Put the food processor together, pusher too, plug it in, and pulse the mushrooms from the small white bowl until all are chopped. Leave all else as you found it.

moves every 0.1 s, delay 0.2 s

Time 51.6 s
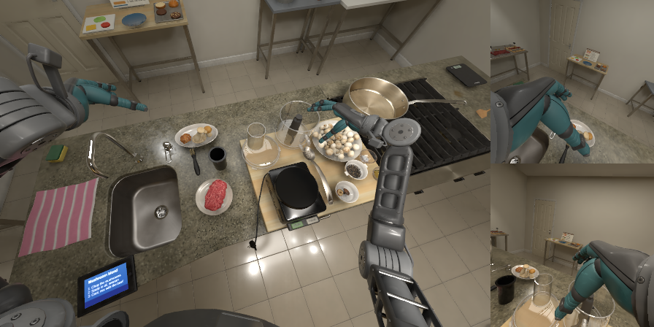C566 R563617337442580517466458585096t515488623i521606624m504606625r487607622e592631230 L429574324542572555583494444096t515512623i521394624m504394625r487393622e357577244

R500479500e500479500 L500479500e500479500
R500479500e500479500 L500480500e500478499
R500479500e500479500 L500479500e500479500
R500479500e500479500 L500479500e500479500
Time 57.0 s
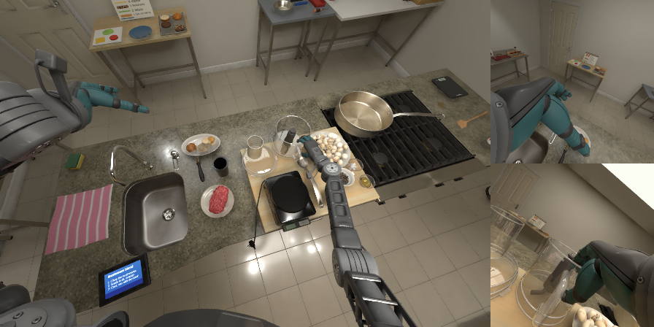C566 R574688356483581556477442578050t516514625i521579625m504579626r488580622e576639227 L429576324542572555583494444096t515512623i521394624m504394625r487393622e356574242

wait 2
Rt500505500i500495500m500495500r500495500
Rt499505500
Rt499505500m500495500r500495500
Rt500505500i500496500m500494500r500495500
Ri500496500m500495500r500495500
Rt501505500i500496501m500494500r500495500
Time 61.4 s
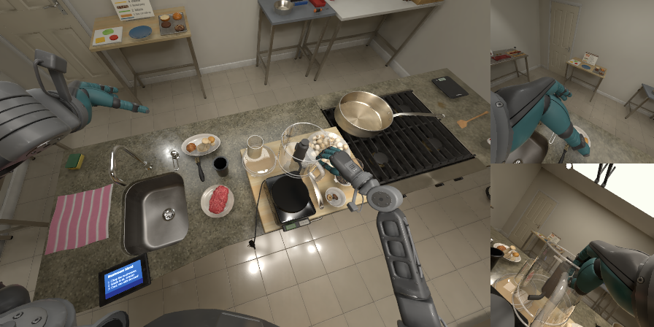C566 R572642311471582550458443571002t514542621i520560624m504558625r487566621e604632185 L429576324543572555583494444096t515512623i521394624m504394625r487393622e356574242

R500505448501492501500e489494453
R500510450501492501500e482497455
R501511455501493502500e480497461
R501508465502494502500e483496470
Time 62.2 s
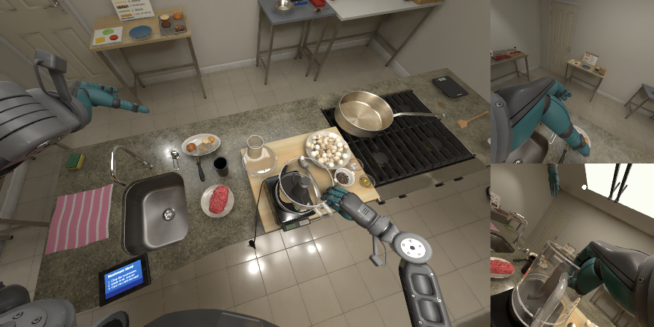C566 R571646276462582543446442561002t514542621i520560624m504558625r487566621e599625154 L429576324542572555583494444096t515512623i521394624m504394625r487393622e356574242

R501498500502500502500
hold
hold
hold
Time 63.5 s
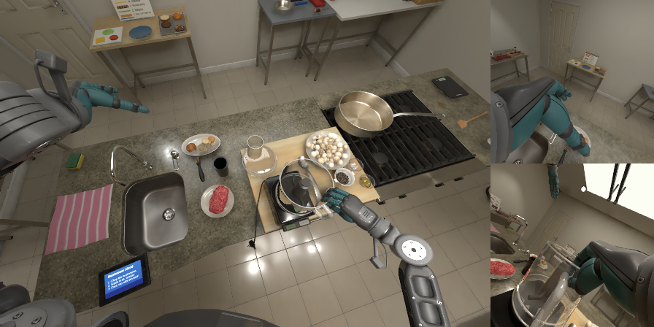C566 R571646275461580544447441560002t514542621i520560624m504558625r487566621e598625152 L429576324542572555583494444096t515512623i521394624m504394625r487393622e356574242

R497511501504500503500
R499505500
hold
hold
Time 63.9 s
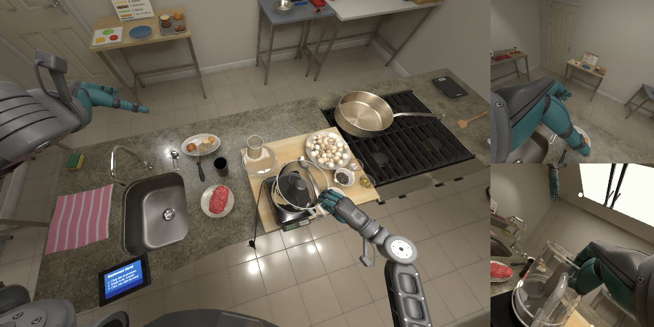C566 R568652276457576549449435557002t514542621i520560624m504558625r487566621e591630153 L429576324542572555583494444096t515512623i521394624m504394625r487393622e356574242

hold
hold
R501498500501500502500
hold
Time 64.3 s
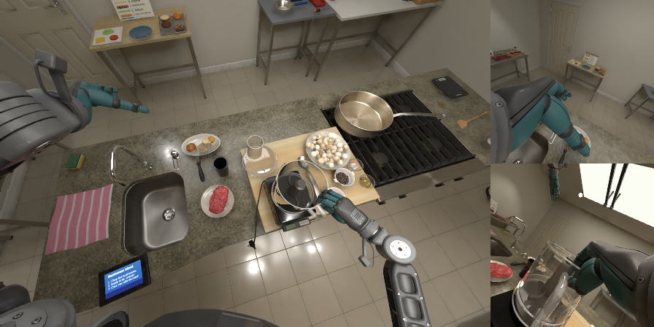C566 R568652276457576549449435557002t514542621i520560624m504558625r487566621e591630153 L429576324542572555583494444096t515512623i521394624m504394625r487393622e356574242

hold
hold
hold
R500498501500500500500
R500499501
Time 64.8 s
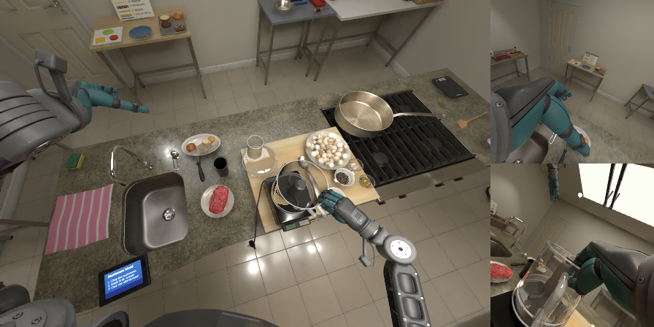C566 R568652276457576549450435557002t514542621i520560624m504558625r487566621e591630153 L429576324542572555583494444096t515512623i521394624m504394625r487393622e356574242

R500501501
R500503500
R500504500
R500505500
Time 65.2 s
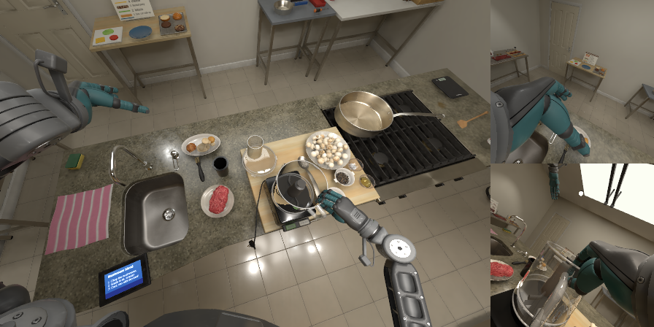C566 R568653276458577548449436558002t514542621i520560624m504557625r487566621e592630153 L429576324542572555583494444096t515512623i521394624m504394625r487393622e356574242

R500505500
R501504500
R501504500
R500504500
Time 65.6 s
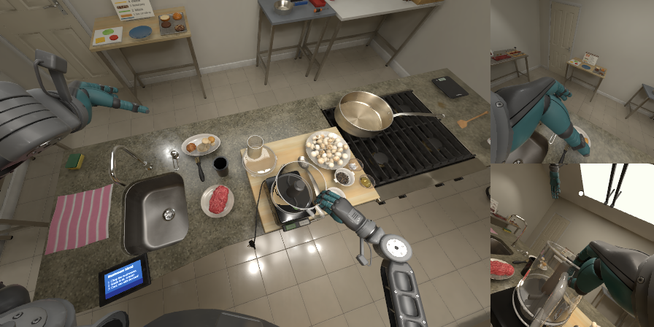C566 R568656276457577548449436558002t514542621i520560624m504558625r487566621e591630153 L429576324542572555583494444096t515512623i521394624m504394625r487393622e356574242

R500504500
R501504500
R502504499
hold
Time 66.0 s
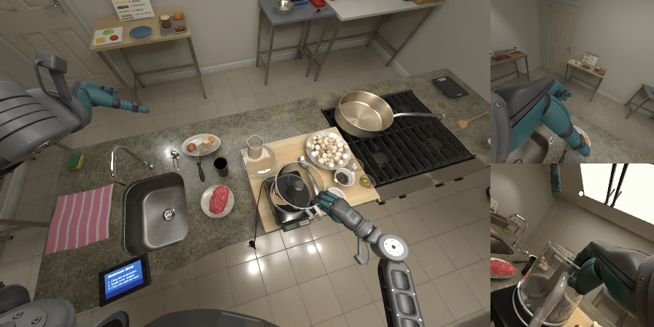C565 R568658277457577548449436557001t514543621i520561624m504558625r487566621e590631153 L429576325542572555583494444096t515512623i521394624m504394625r487393622e356574242

R501498499t504519491i500484494r500497500
hold
hold
Ri499486495r500496499
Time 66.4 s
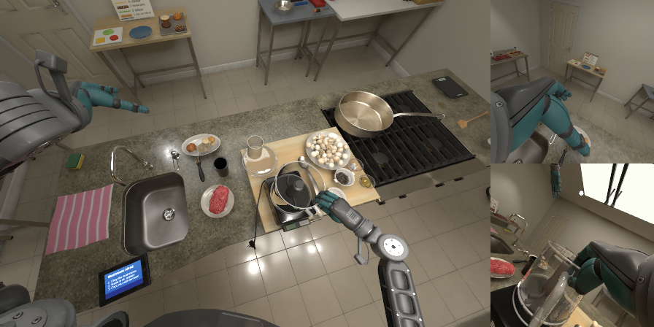C566 R568658277457577548449436558001t514543621i521561624m504558625r487566621e590631154 L429576325542572555583494444096t515512623i521394624m504394625r487393622e356574242

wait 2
R500502495501502501500
R498503493501504501500
R498503491501505500500
R500502493500505500500
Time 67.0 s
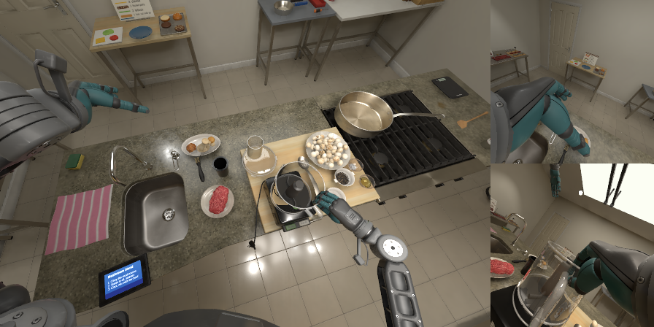C565 R567658276458577549450436558001t514544621i520561624m504558625r487566622e589631153 L429576325542572555583494444096t515512623i521394624m504394625r487393622e356575242

R501502495500505501500
R500502496501505501500
R497502495501506501500
R495502494501506501500
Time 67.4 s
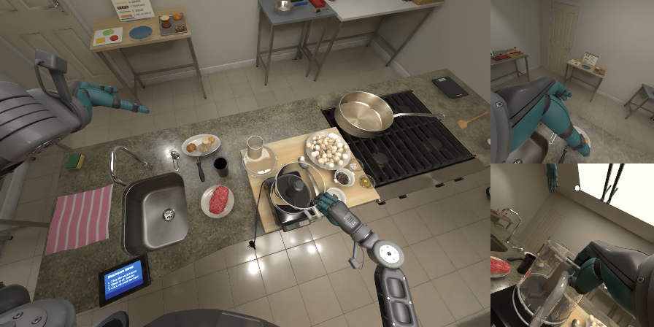C565 R567658275462577551454436562001t514544621i520562624m504559625r487567622e586630149 L429576325542572555583494444096t515512623i521394624m504394625r487393622e356574242

R493502491501509501500
R492502490500512501500
R490502489500514501500t504518492m500491496r501494498
R489502489501515500500
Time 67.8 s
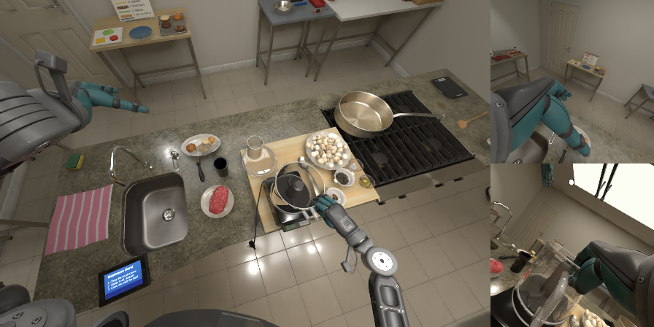C565 R564658274468577556462436566001t514544621i520562624m504559625r487567622e581630145 L429576325542572555583494444096t515512623i521394624m504394625r487393622e356574242

R486502488501517500500
R488501489501516501500e463491481
R493501491501510501500e476493488
R495501492t505518491r500494498e491495494
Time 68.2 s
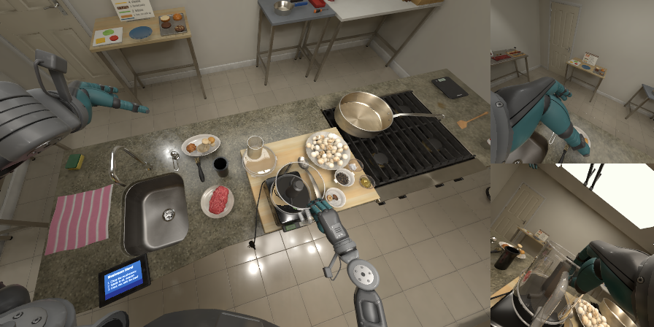C565 R560658272481577561478436574001t513545621i520562624m504560626r487569622e569627137 L429576325542572555583494444096t515512623i521394624m504394625r487393622e356575242

Re499495496
hold
hold
R496498493
R496496493e499495495
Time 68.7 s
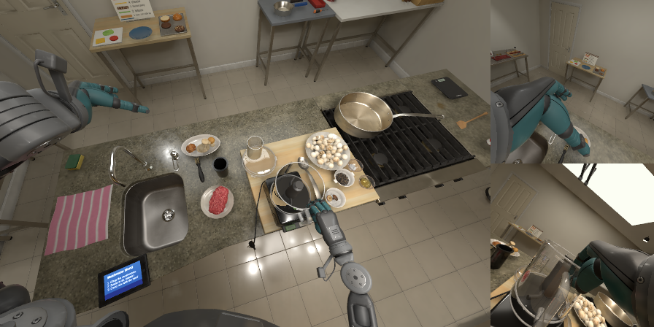C565 R560659272484577562482436575001t512545620i520562624m504560626r487571623e562627135 L429576325542572555583494444096t515512623i521394624m504394625r487393622e356575242

R496494493e503494494
R496492493e507492493
Re506492493
Re503492494
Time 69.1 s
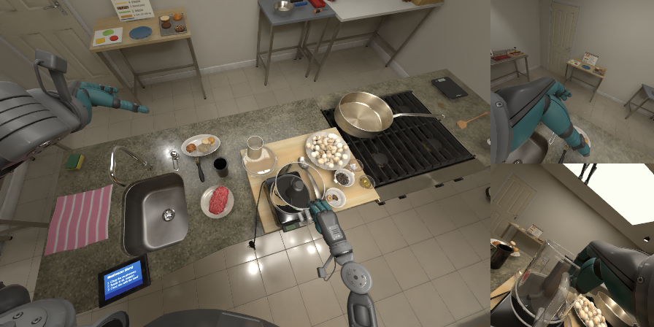C565 R560658272484577561482437575001t512545621i520561624m504560626r487570623e562627136 L429576325542572555583494444096t515512623i521394624m504394625r487393622e356575242

Re502493494
Re502493494
Re502493494
Re502493494
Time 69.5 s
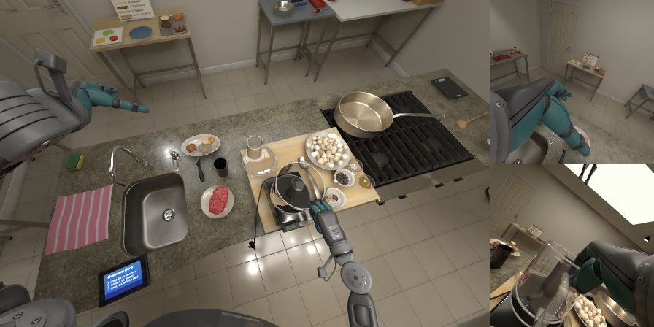C565 R560658272484577561482437575001t512544621i520561624m504560626r487570622e563627135 L429576325542572555583494444096t515512623i521394624m504394625r487393622e356575242

Re503493494
R496495494501500499500t505515493i500489497m500492496r501495498e505494494
R498497495501497499500t502506498i500496499m500497499r500498499e519493497
R502500495502493500500t500499500i500501500m500501500r500501500e532492500
